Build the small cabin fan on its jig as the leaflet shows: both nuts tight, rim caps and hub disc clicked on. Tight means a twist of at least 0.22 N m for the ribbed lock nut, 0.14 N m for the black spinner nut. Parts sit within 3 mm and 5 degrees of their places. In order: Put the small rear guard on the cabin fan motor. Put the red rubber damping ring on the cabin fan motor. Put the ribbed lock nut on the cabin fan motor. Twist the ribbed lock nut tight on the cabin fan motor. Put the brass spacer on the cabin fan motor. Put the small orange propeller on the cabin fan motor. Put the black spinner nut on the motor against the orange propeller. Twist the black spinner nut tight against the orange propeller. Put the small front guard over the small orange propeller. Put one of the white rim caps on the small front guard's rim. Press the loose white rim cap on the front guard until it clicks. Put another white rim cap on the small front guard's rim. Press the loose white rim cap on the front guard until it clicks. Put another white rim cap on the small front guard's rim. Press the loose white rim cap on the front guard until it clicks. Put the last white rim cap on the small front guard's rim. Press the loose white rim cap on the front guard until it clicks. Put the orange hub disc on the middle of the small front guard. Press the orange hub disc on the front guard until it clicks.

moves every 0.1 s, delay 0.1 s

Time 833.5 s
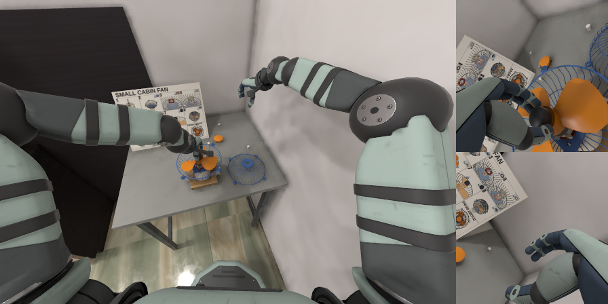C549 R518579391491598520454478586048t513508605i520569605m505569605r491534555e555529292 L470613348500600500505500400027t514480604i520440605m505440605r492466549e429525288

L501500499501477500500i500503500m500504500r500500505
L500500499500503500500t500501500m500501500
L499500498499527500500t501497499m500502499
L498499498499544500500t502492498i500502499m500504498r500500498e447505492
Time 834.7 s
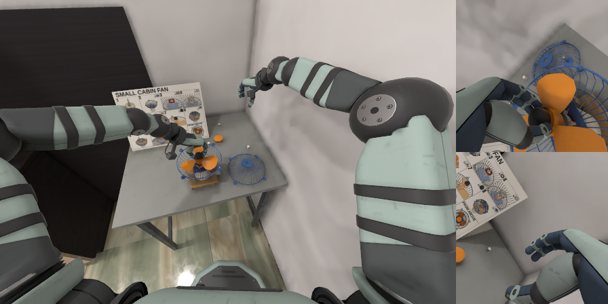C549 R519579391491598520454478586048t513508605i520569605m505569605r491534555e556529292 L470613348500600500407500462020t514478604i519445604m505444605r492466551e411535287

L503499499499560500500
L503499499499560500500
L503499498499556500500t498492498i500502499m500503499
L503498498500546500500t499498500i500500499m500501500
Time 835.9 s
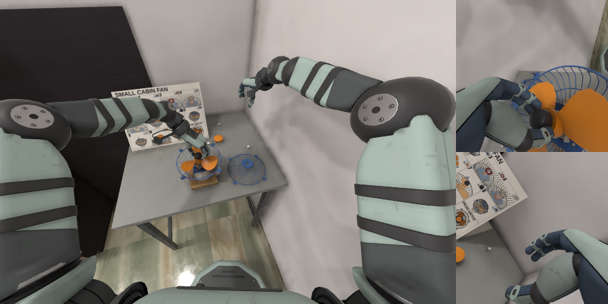C549 R518579391491598520454478586048t513508605i520569605m505569605r491534555e555529291 L470613347500600500401500516028t513482604i520442605m505441605r492466550e419538293

L501498500501441500500
L501499500501441500500e494491489
L501499500501441500500i500498500m500499500r500500502
L500499500501443500500t500501500
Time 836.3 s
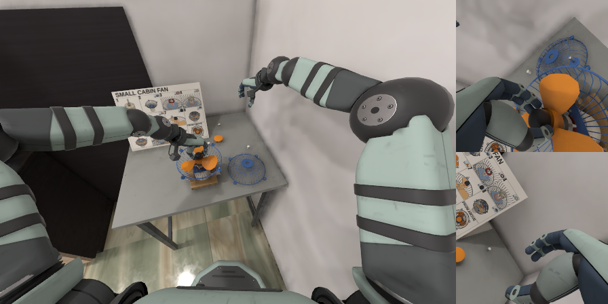C549 R519579391491598520454478586048t513508605i520569605m505569605r491534555e555529292 L470613347500600499432499427027t514481604i520442605m505441605r492466550e411532285

L501498500502444500500t499501500r500500503
L501499500501444501500t499502501i500499501r500500503
L501499500501446501500t499500501m500501501r500500504
L501499500501455501500t499496500i500504500m500504500e555499514
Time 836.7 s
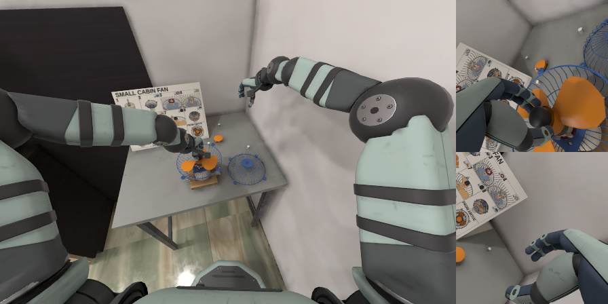C549 R518579391491598520454478586048t513508605i520569605m505569605r491534555e555529292 L470613348500600500497500400029t513482604i520440605m505440605r492466553e426526288

L501499500501468500500t500495500i500506500m500504500
L500500499500493500500t500497500i500503500m500502500
L500500499500518500500t500496499i500501499r500500499
L499500498500538500500t501492498i500502499m500504499r500500497
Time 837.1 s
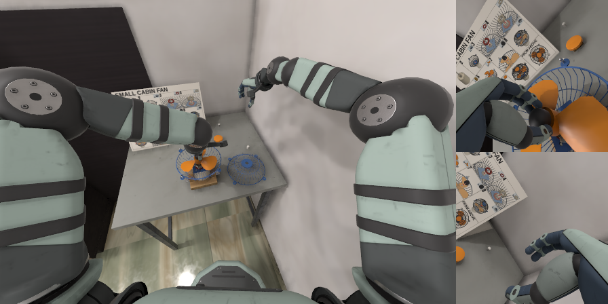C549 R518579391491598520454478586048t513508605i520569605m505569605r491534555e554529292 L469613348499600500540500408024t513479605i520444606m505442605r492466556e440526291

L499500498499549500500
L499499499499554500500t500492498i499503499m500505498e438517489
L499499499499556500500t498491498i499504499m500506498r500500498
L500499500500558500500r500500498
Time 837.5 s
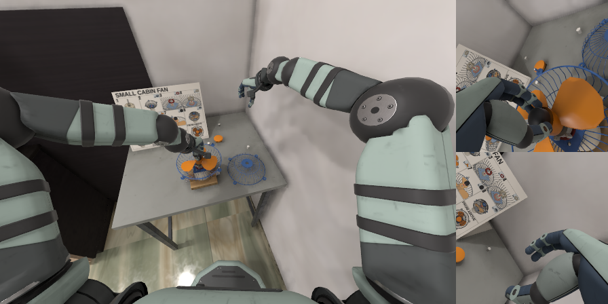C549 R518579391491598520454478586048t513508605i520569605m505569605r491534555e555529292 L470613348499600499476499403021t514477604i520444605m505442605r492466553e419528287

L501499500500559499500t498490497i500505499m500506498r500500498
L501499500500560499500t498489497r500500498
L501499500500560499500r500500498
L502499500500560500500
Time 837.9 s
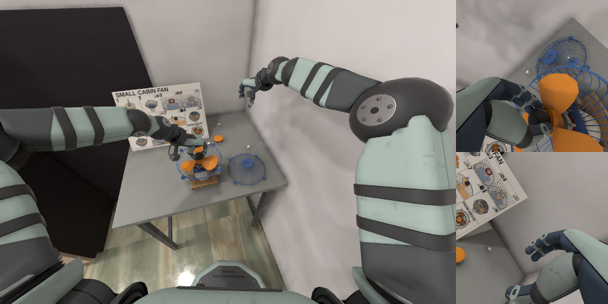C549 R519579391491598520454478586048t513508605i520569605m505569605r491534555e556529292 L470613348500600500411500454020t514477604i520446604m505444605r492466551e410535287

L502499499499560500500t498488497r500499498
L503499499499561500500
L503499499500560500500t498490498i499503500m500504499
L503498498500551500500t499496499i500501500m500502500
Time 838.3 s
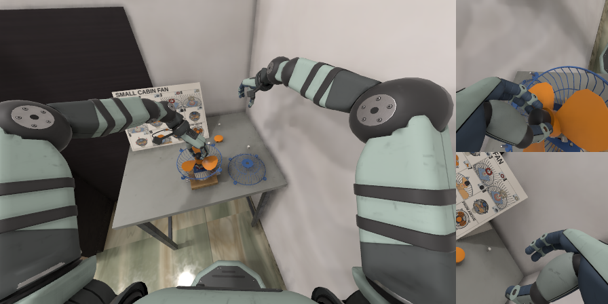C549 R519579391491598520454478586048t513508605i520569605m505569605r491534555e556529292 L470613347500600499412500547020t515478604i520446604m505444605r492465548e430540299

L504498498500539500500t499500500i500499500m500499500r500501501
L504499498500523500500t499500500
Lt499499500i500499500m500498500
Lt499499499i500498500m500498500
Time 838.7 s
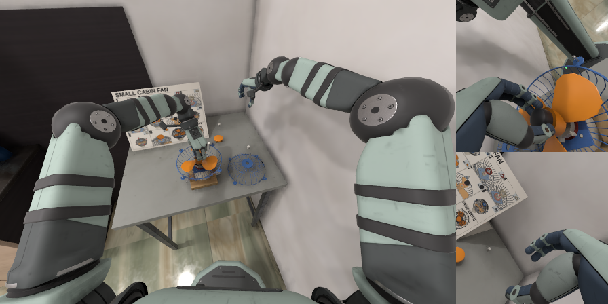C549 R518579391491598520454478586048t513508605i520569605m505569605r491534555e555529291 L470613347500600500442500581024t516481605i520445605m505444605r492466549e438543302

L501499498500501500500t498500499i500497500m500497500
Li500497500
L501499498500500501500
L501499498500490501500t498499499
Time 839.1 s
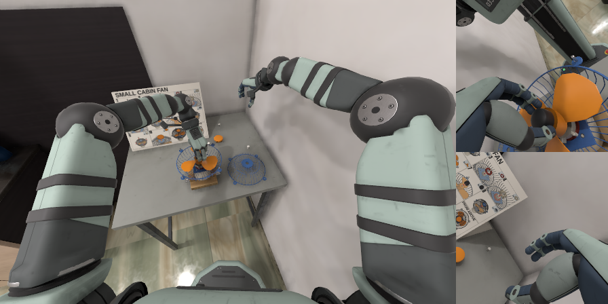C549 R518579391491598520454478586048t513508605i520569605m505569605r491534555e555529291 L470613347500600500443500582028t515483604i520443605m506441605r492466549e439543302

L501499499500478500500
L500499499500462499500t498497500
L499499499501449500500t499497500
L499499498501443500500e450492478
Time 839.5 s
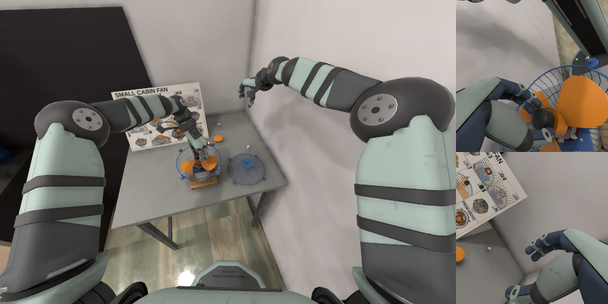C549 R518579391491598520454478586048t513508605i520569605m505569605r491534555e555529291 L470613347500600499421500561030t513484604i520442605m505440605r492466549e431541299

L500499498501441500500t501497500
L500498499501441500500
L500498500501441500500
L501499500501441500500t501499500
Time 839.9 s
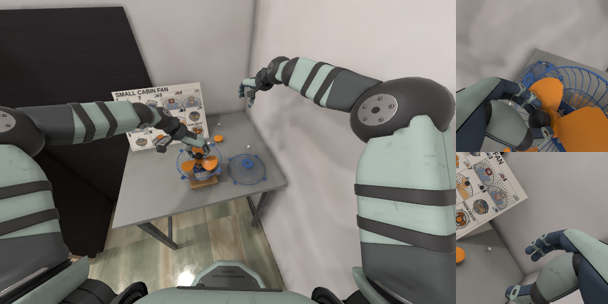C549 R519579391491598520454478586048t513508605i520569605m505569605r491534555e556529292 L470613347500600500404500471027t513481604i520442605m505440605r492466549e410536287

L501499500501441500500t501501500
L501498500501442500500t500502500i500498500m500499500r500500503e519486502
L500499500502443500500r500500504
L501499500502444500500t499501500r500500504
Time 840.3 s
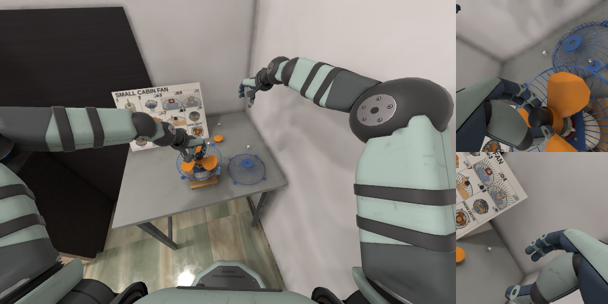C549 R519579391491598520454478586048t513508605i520569605m505569605r491534555e555529292 L470613347499600499450499413028t514481604i520441605m505440605r492466550e412532286

L501499500501445500500r500500504
L502499501501451500500t499497500i500503500m500503500
L501500500501461501500t499496500m500504500
L500500499501481501500i500503500
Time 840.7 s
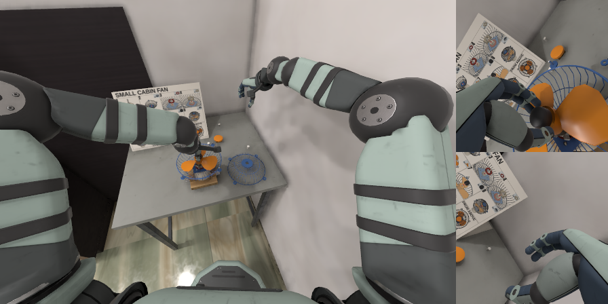C549 R518579391491598520454478586048t513508605i520569605m505569605r491534555e555529292 L470613348500600500526500403029t513482604i520440605m505440605r492467555e434526291

L500500499500505500500t500496500i500503500m500499500
L499499498499526500500t500499500i500499500m500501500
L499499498499540500500t501495499i499501500m500503499r500499499
L499499499500546500500t500495499i499501500m500505499r500500497e443511491
